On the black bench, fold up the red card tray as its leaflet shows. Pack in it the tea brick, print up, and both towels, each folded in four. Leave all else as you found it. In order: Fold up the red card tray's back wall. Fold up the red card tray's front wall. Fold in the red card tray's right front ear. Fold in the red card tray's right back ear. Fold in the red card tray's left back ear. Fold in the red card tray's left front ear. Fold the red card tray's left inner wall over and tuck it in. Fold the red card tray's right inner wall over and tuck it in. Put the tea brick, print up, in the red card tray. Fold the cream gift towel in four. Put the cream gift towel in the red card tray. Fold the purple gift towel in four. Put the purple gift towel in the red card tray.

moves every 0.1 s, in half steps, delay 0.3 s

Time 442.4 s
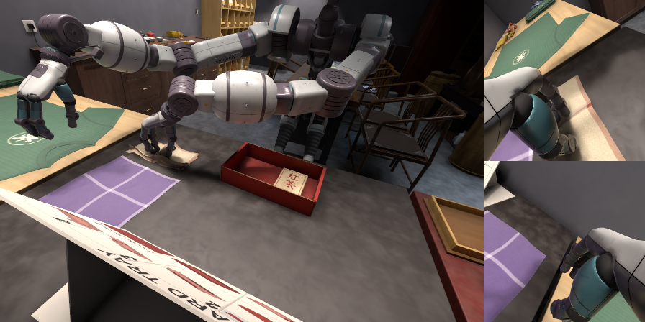C534 R381576390500600500469500405052t521522653i530595654m506594655e441548511 L441606416500600500594500465030t521470653i530418655m506420654e575543420

Lt500494500i500507499m500505500
Lt500494500i500507500m500505500
L500508500t500494500m500505500
L500508500t500493500i500506500m500505500
Lt500493499i500508499m500505500
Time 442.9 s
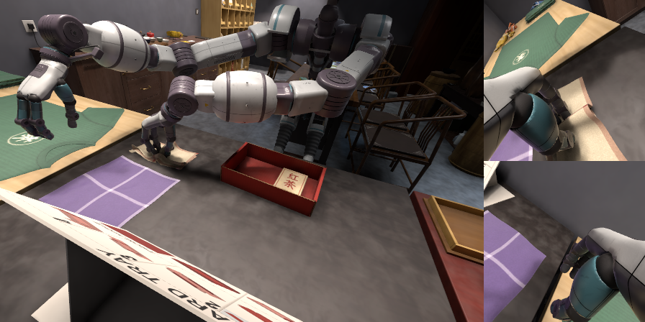C534 R382576390500600500469500405052t521522653i530595654m506594655e441548511 L442606416500600500594500465015t521464654i529428655m506428654e575543420

Lt500492499i500507499m500505500
Lt500493500i500506499m500505500
Lt500494500m500505500
Lt501490497i500508497m500504498
Lt502480493i499515494m501508496
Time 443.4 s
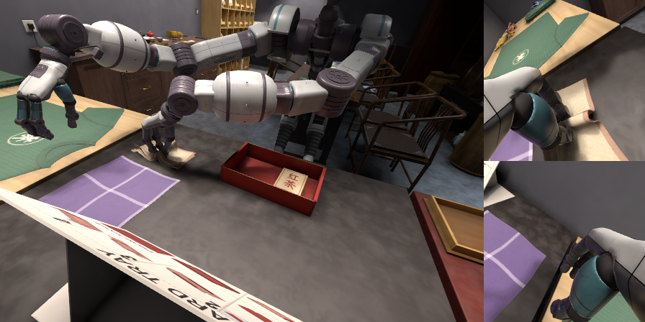C534 R381576390500600500469500405052t521522653i530595654m506594655e441548511 L442606416500600500594500465000t521456654i530436655m506435655e576543420

Lt503472489i499519492m501510495
hold
hold
hold
hold
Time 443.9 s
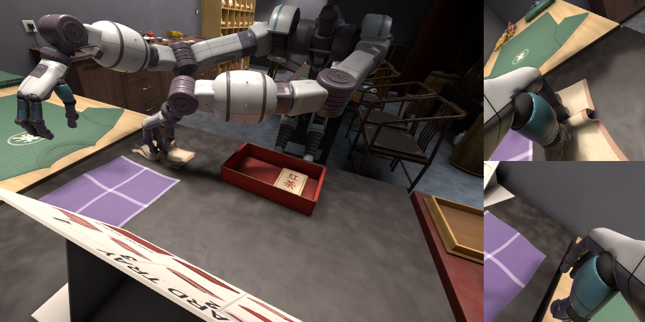C534 R381576390500600500469500405052t521522653i530595654m506594655e441548511 L442606416500600500594499465000t522455654i532438655m506439654e575543420

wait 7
L500510500
hold
L500508500
hold
hold
hold
hold
hold
L500504500
L500498500500498500500
L500490502
L500478502
L500470502500500502500
L500466502
L500462502
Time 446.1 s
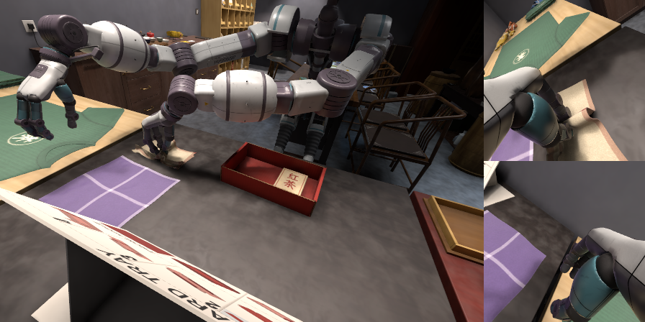C534 R381576390500600500469500405052t521522653i530595654m506594655e441548511 L442604416501600500594499466000t522455654i532438655m506440654e576542419

L500456500
L500452500e500468492
L500450500e500456490
L500446500e500446490
L500444500e500452492
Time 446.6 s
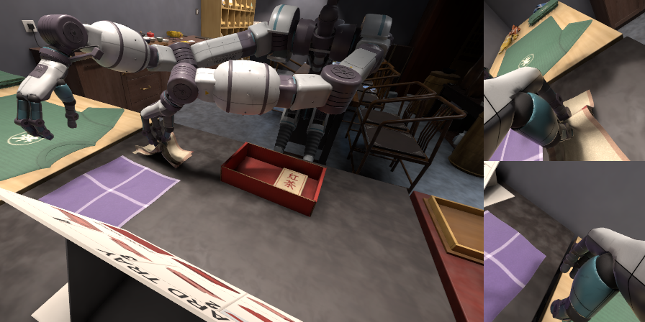C534 R381576390500600500469500405052t521522653i530595654m506594655e441548511 L442595417500600499594500466000t522455654i532438655m506440654e577537417

L500444500e500460494
L502446500e502470494
L508446498502502500500e506472492
L514446495
L526446491500504500500
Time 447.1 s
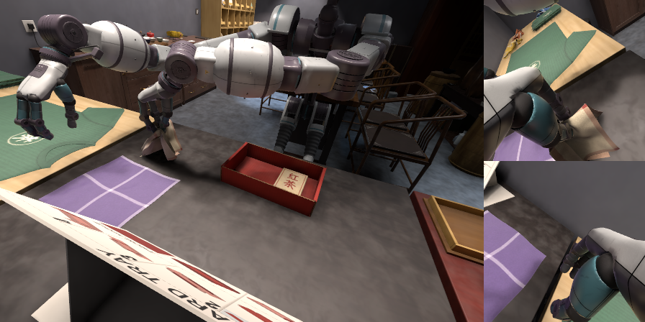C534 R381576390500600500469500405052t521522653i530595654m506594655e441548511 L441581417500600499594500466000t522455654i532438655m506440654e577526415

L534450492
L541450488e537464474
L541456488502502498500e539460476
Re498496504 L535464490e531472481
L524476495
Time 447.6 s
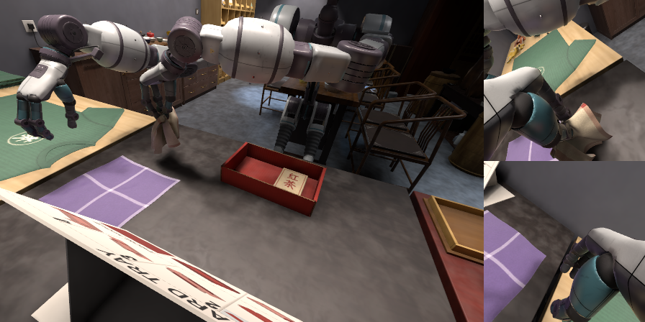C534 R381576390500600500469500405052t521522653i530595654m506594655e441548511 L448567415499600499593500464000t522455654i532438655m506440654e584519411

L512486497500502500500
hold
hold
hold
hold
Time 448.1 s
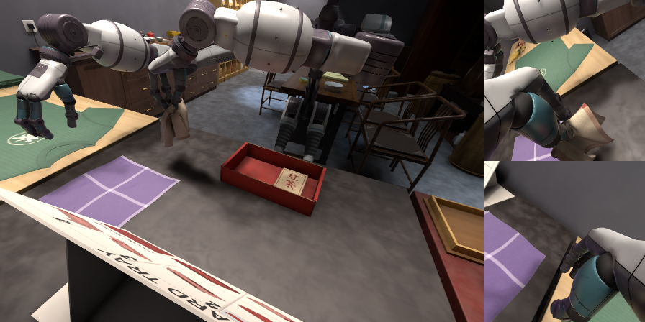C534 R381576390500600500469500405052t521522653i530595654m506594655e441547511 L454561413500600500593500463000t522455654i532438655m506440654e589515408

hold
hold
hold
hold
hold
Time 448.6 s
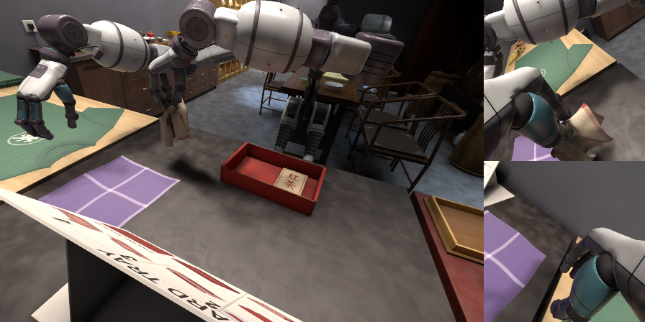C534 R381576390500600500469500405052t521522653i530595654m506594655e441547511 L454561413500600500593500462000t522455654i532438655m506440654e589515408

hold
hold
hold
hold
hold
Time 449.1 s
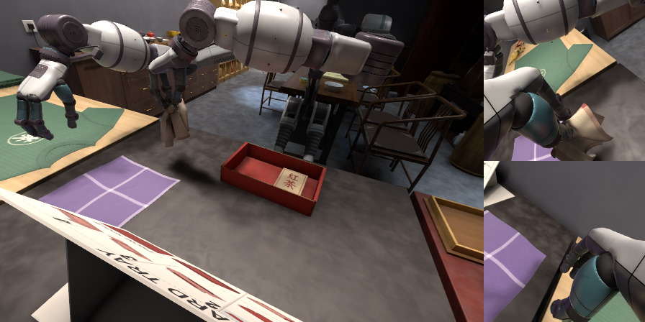C534 R381576390500600500469500405052t521522653i530595654m506594655e441547511 L454561413500600500593500462000t522455654i532438655m506440654e589515408

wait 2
L502502500
L514506501
L532514500
L550522500500502500500
L562528501e561514471
L566530501502504500500e561516473
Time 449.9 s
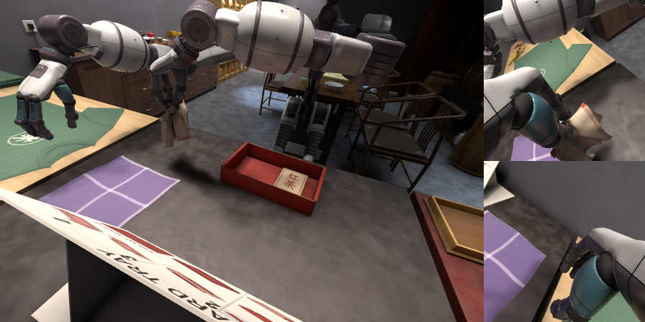C534 R381576390500600500469500405052t521522653i530595654m506594655e441547511 L456563414500600500593500462000t522455654i532438655m506440654e591516406

L564530499502504500500e563516475
L560528499
L558528497500504498500
L554522493502504500500
L551524490502504502500
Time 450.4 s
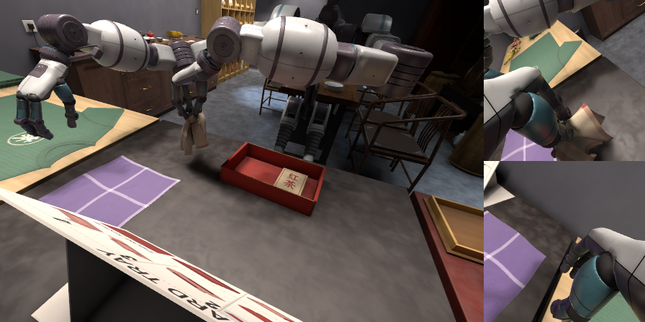C534 R381576390500600500469500405052t521522653i530595654m506594655e441548511 L472570414499600500592501460000t522455654i532438655m506440654e607520400

L549524490504502502500
L547522490502502502500e551518490
L546522492502502504500e551516490
L545522490502502504500e548518492
L545522490504502502500e546522494
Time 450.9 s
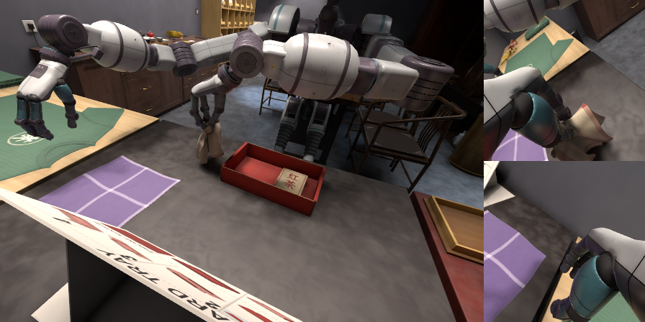C534 R381576390500600500469500405052t521522653i530595654m506594655e441547511 L484576412497600501591503458000t522455654i532438655m506440654e621526396

L541516490504502504500e546516494
L541516490504502504500e546518496
L541514488504502504500
L539510486504502504500
L539512486504500506500
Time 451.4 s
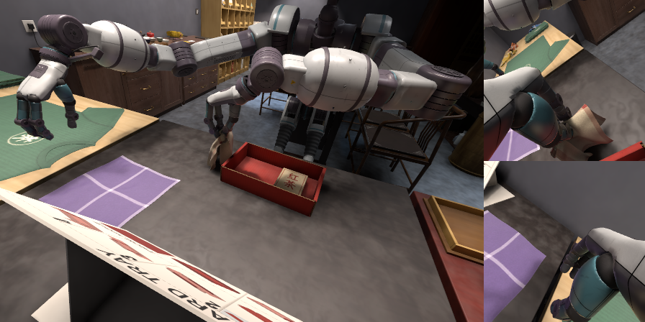C534 R381576390500600500469500405052t521522653i530595654m506594655e441548511 L495580410493600503590507456000t522455654i532438655m506440654e633530395

L537510482504500506500
L535510482504500506500
L535510480504500506500e540516502
L533510482504500506500e542512502
L535508480504500506500
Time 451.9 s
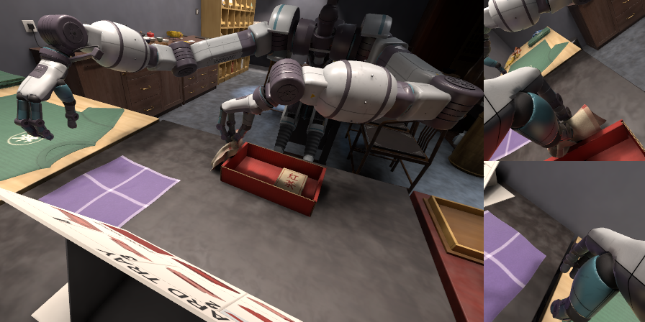C534 R381576390500600500469500405052t521522653i530595654m506594655e441547511 L504583406488599506589513456000t522454654i532438655m506440654e644536395

L535510482504500506500
L535510480504500506500
L537512480504500506500
L537510482504500506500
L537510482504500506500
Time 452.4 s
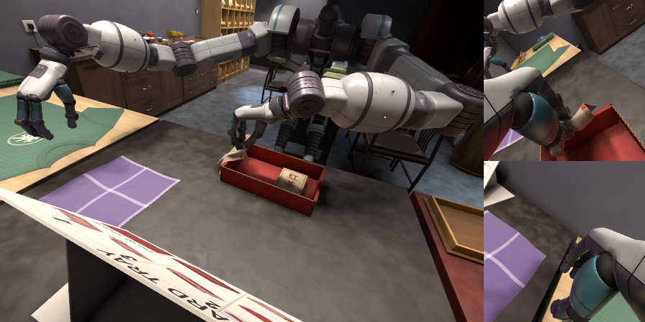C534 R381576390500600500469500405052t521522653i530595654m506594655e441547511 L513585401483598508588519457000t522454654i532438655m506440654e655540396

L535512484504500506500e538512508
L535510482504500506500
L533510482502500506500
L535514484504500506500
L533516484504500506500
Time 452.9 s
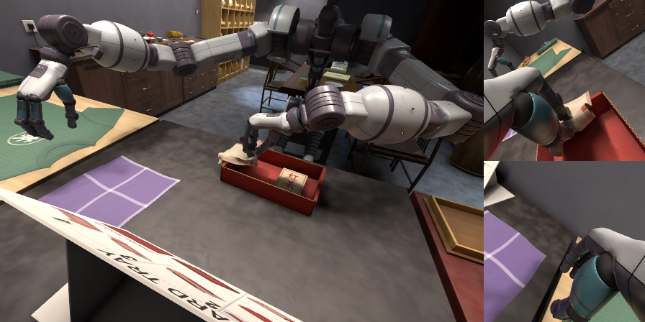C534 R381576390500600500469500405052t521522653i530595654m506594655e441547511 L522588397477597511587526457000t522454654i532438655m506440654e665545398

L531516483504500506500
L529514483502500506500
L529516487504500504500
L529516485504500504500
L529518485504500506500e525512511
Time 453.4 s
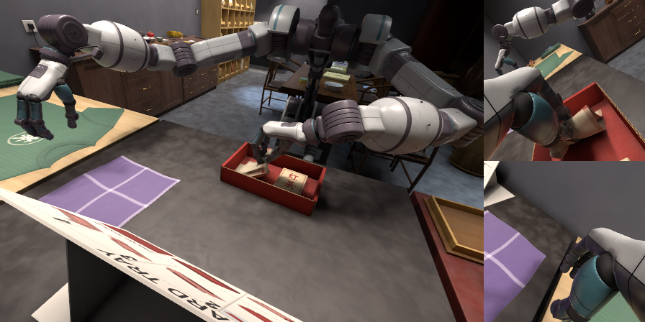C534 R381576390500600500469500405052t521522653i530595654m506594655e441547511 L529591393472595514585532458000t522454654i532438655m506440654e673550401

L525518487
L523514489502500504500
L516512493
L512510493502500502500
hold
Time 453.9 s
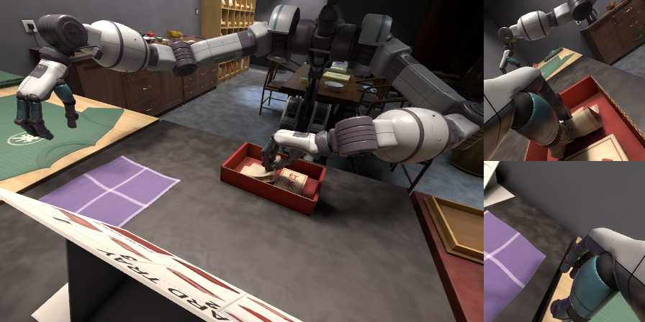C534 R381576390500600500469500405052t521522653i530595654m506594655e441547511 L536595390468593516584536459000t522454654i532438655m506440654e679553404

hold
hold
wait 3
L500500500500500502500
hold
hold
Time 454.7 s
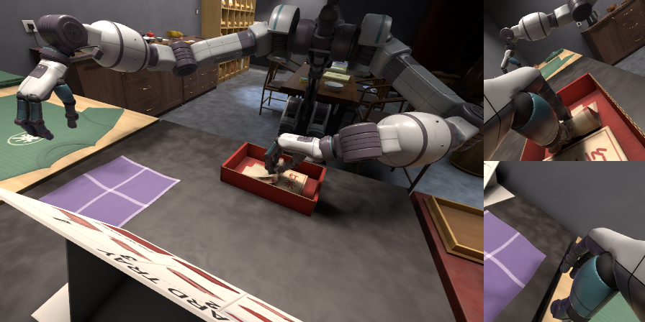C534 R381576390500600500469500405052t521522653i530595654m506594655e441547511 L537596389467593517583537459000t522454654i532438655m506440654e680555405

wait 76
L506502496
L512504495
L516506493
L516506493
hold
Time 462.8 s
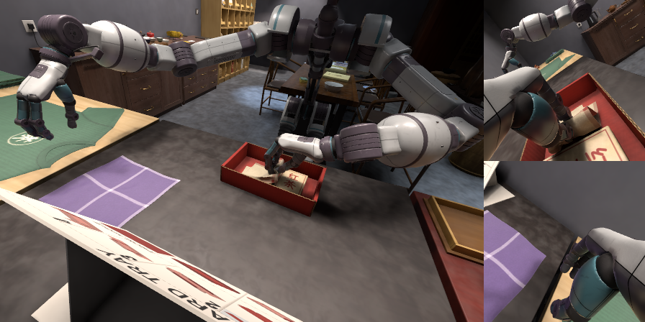C534 R381576390500600500469500405052t521522653i530595654m506594655e441547511 L538596389466593517583538459000t522454654i532438655m506440654e681555405

hold
hold
hold
hold
Lt502475491i497516493m501505497
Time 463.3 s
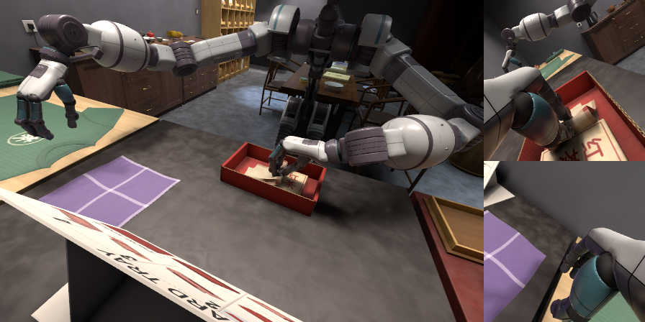C534 R381576390500600500469500405052t521522653i530595654m506594655e441547511 L540597388466593517583538459000t522454654i532438655m506440654e682556406

Lt501487495i498504497m500496499
Lt500503498i499487501m500485500
Lt500512500i499483500m500481501
Lt500515501i499482499m500482501
Lt500510501i499490499m500491500
Lm500497500
Lt500504500i500500501
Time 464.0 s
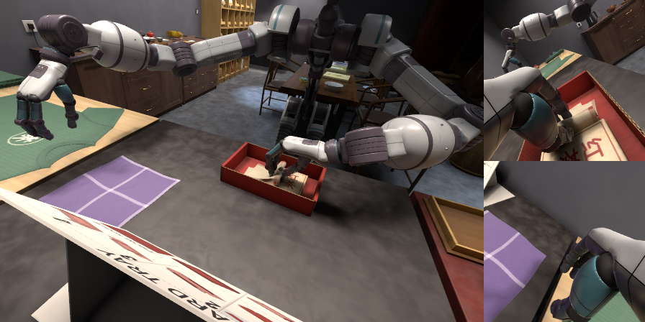C534 R381576390500600500469500405052t521522653i530595654m506594655e441547511 L540597388466593517583538459020t521461653i530421655m506421655e682556406

hold
Lt500505501
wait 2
L502482498498500496500t500505501
L502464498496500494500
L494456502494500490500t500502501e495456484
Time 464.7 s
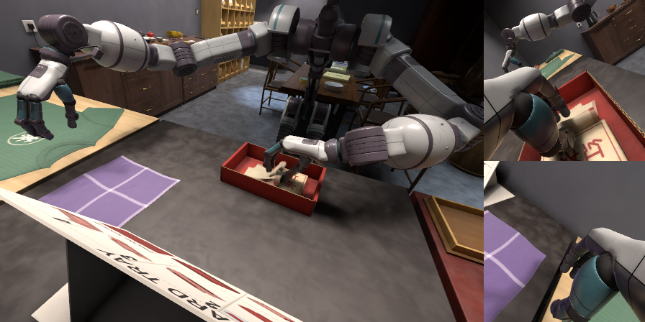C534 R381576390500600500469500405052t521522653i530595654m506594655e441547511 L540597388466593517583538459027t521465653i530418655m506418654e682556406

L486466509493500486500t500498500
L467474516493500484500
L459484522493500484500t500497499
L469494517
L488496505t500499500
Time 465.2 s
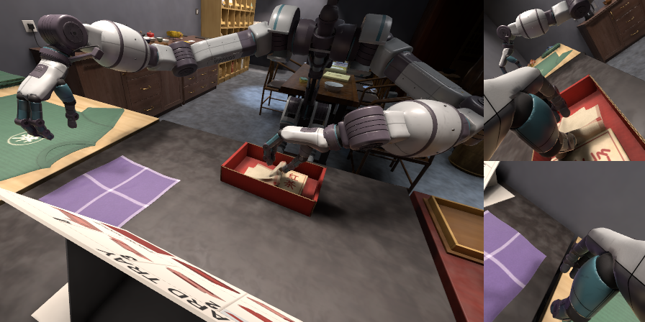C534 R381576390500600500469500405052t521522653i530595654m506594655e441547511 L538589389475596512586528458029t521468654i530418655m506418654e679547402

L500500500
L502498500500500500500
L500500500
L492502502498500498500t500497500i500506500m500504500
L482506507498500496500t500495500i500507500m500505500
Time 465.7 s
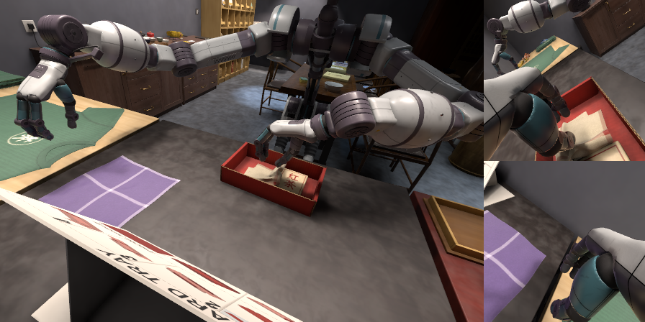C534 R382576390500600500469500405052t521522653i530595654m506594655e441547511 L535588391480597510587523457028t521466653i530418655m506418654e675544400

L475514513496500492500t500495500i500507499m500505500
L471522515494500490500t500495500i500505499m500505500e465486488
L473530515495500488500t500495500m500505500
L479536511494500490500t500497499i500502499m500501499
L490538506494500494500t501490497i500507498m500503498
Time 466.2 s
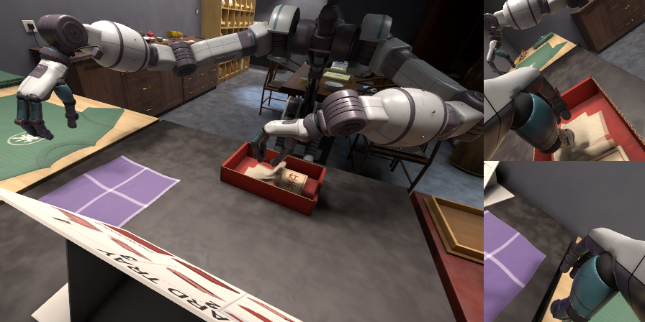C534 R381576390500600500469500405052t521522653i530595654m506594655e441547511 L530592393485599507589516456014t521460653i530426654m506425655e669543399

L496540502496500496500t500499500i500499500m500501500
L498536502498500496500t500493499i500503500m500503500
L498528500498500496500t501488496i500506498m500504499
L498518500t499503501i500498501m500500501
L500510500
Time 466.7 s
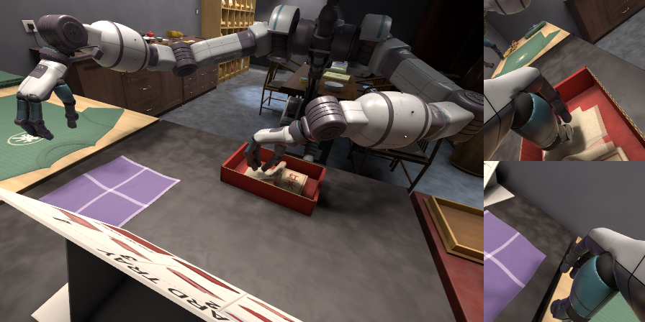C534 R381576390500600500469500405052t521522653i530595654m506594655e441548511 L528600394491599505589510456005t522454652i530429654m506428654e664544398

hold
Lm500499500
hold
hold
L500502500
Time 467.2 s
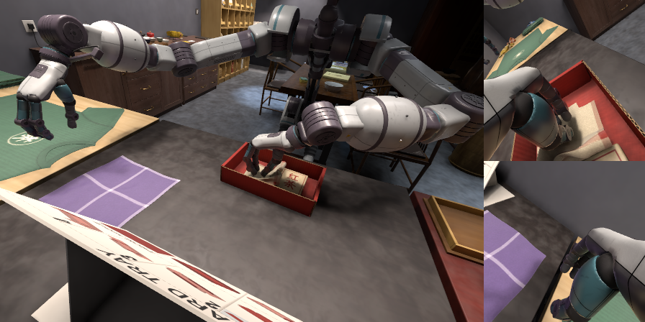C534 R381576390500600500469500405052t521522653i530595654m506594655e441548511 L528603394492600504589509456008t521456653i530427655m506427654e664545398

L500506500
L500508500
L500510500
L498508500
L498508500t501501500
hold
L500508500
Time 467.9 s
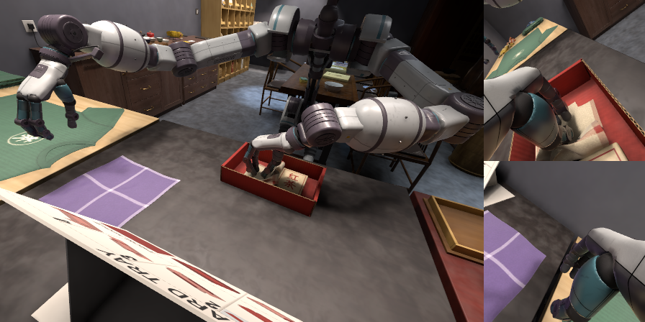C534 R381576390500600500469500405052t521522653i530595654m506594655e441548511 L528604394492600504589509456008t521456653i530427655m506427654e664546398

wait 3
L496508502
L492508504
L488508507
L486508509
L484506509
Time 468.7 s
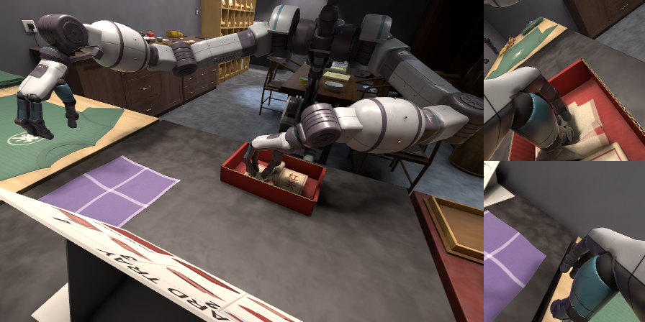C534 R382576390500600500469500405052t521522653i530595654m506594655e441548511 L527604394492600503589509456009t521457653i530427655m506427654e663546398

L484506509
L484506509t501499501
L484506509
L484506509
L484508507
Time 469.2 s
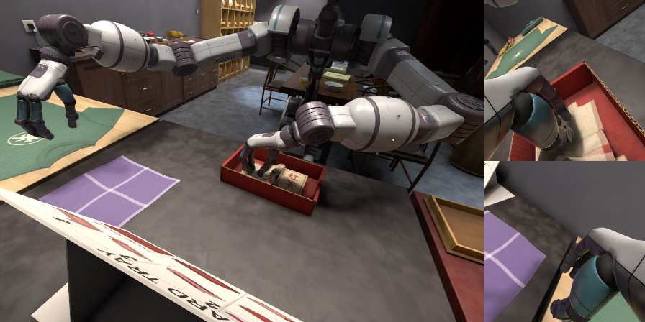C534 R381576390500600500469500405052t521522653i530595654m506594655e441548511 L524604396492600503589509456010t521458653i530427655m506427654e660546398

L488508505t502498499
Lt502497499
hold
Lt501498499
hold
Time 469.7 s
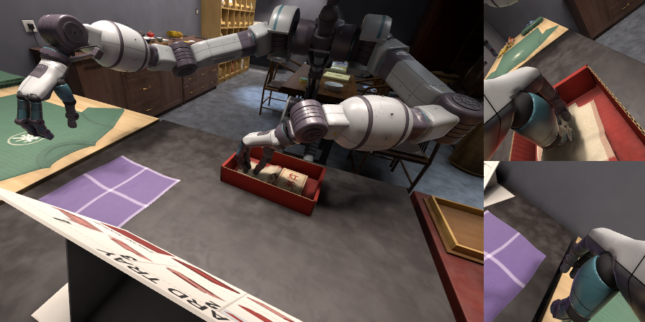C534 R381576390500600500469500405052t521522653i530595654m506594655e441548511 L521604397492600503589509456009t522457654i530427655m506427654e657547398

L500504502
R502504498 L502492502
R504506496 L506478500
R508506496 L506458498
R510506494 L506446496t499501500e506470494
R512508495 L502440498500496498500
R512512493 L494438496500490496500
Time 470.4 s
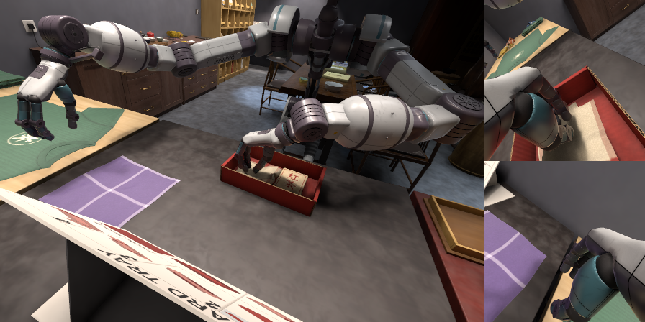C534 R382577389500600500469500405052t521522653i530595654m506594655e441548511 L521601397492600504589509456007t522455653i530427655m506427654e659545397

R512512493 L480436495498482494500
R510510492 L464432492498474492500
R510508494 L452442490496470490500e455436486
R512510495 L445458485496468490500
R512510493 L443476481498468494500
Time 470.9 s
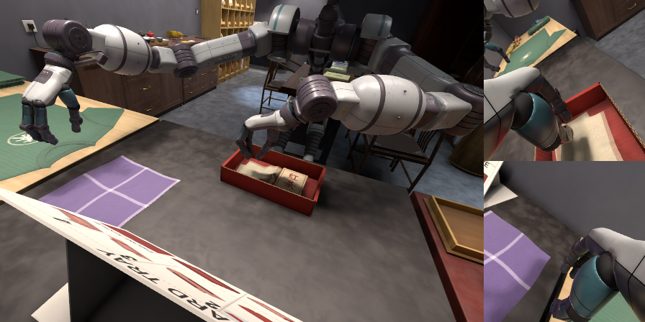C534 R385579387500600500469500405052t521522653i530595654m506594655e441550511 L520586396494600502593506464008t522456653i530427655m506427654e656535395

R510510492 L445492479500468498500
R512510493 L445502473500468500500
R512510493 L441502471498466502500
R512510493500498500500 L438500467498466502500
R510510494 L436502467498466502500e442484503
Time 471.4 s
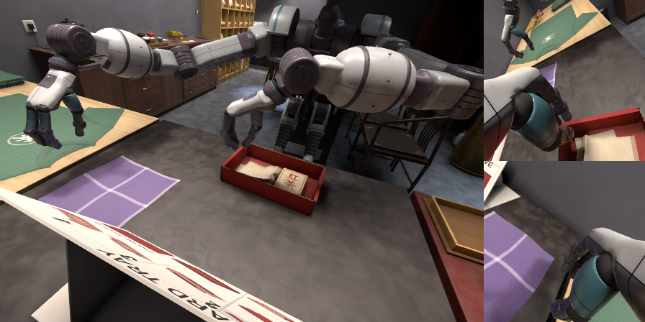C534 R388581386500600500469500405052t521522653i530595654m506594655e442552511 L507579391501600501600499491008t522456653i530427655m506427654e644526394

R512510493 L434504465498468500500e438482505
R512508493 L432504463498468502500
R512510493 L430504461498466502500
R510508492 L430504461498466502500
R510508492 L432504463498466500500
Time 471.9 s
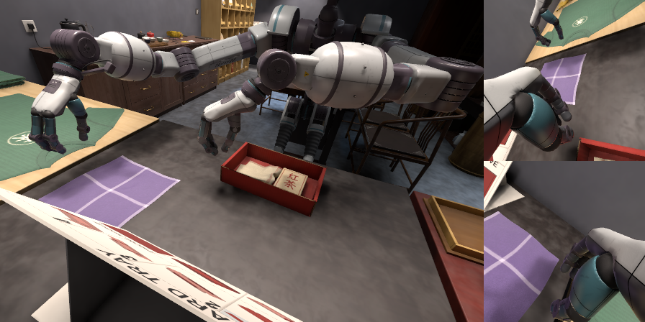C534 R391584384500600500469500405052t521522653i530595654m506594655e443553510 L491579383501600501598499520008t522456653i530427655m506427654e628523394

R512510495 L432506463498466500500e423490520
R510510494 L432506463498466500500e421490524
R510510494 L432508465498468502500e419494528
R510510492 L434514465498468502500e416500532
R512510493 L434520465498466500500
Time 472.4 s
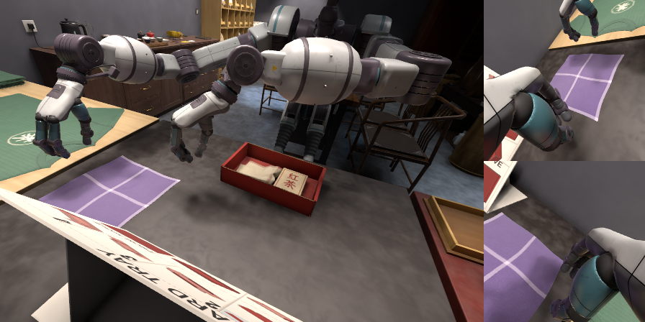C534 R394586383500600500469500405052t521522653i530595654m506594655e443555510 L474580373501600501588499547008t522456653i530427655m506427654e609521399

R514512495 L434528467498466500500
R512508495 L432532467496468500500
R510508494 L436532467496470502500
R510508492 L441532471496472502500
R508506494 L455526476496478500500
